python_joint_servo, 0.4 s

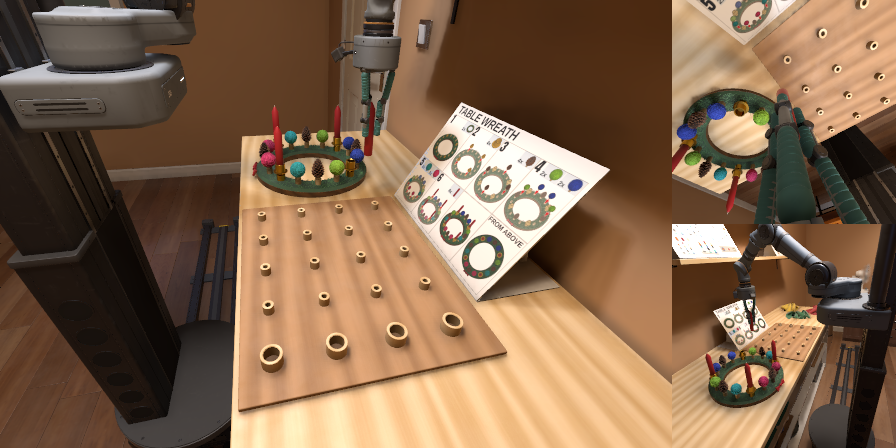R joints -56 64 46 86 -16 55 -31, 571 61 214, 0 -1 -100, 14 -99 1, 21. Torso joints 892. Base. Camera 309 -669 457, 20 80 -56, 97 -23 3
arm.servo_j([-0.972, 1.125, 0.811, 1.502, -0.271, 0.966, -0.540])
arm.gripper.move(0.021)
torso.move(0.892)
base.move(0.000, 0.000, 0.000)

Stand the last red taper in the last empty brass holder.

arm.servo_j([-1.079, 1.013, 0.825, 1.456, -0.278, 1.007, -0.339])
arm.gripper.move(0.016)
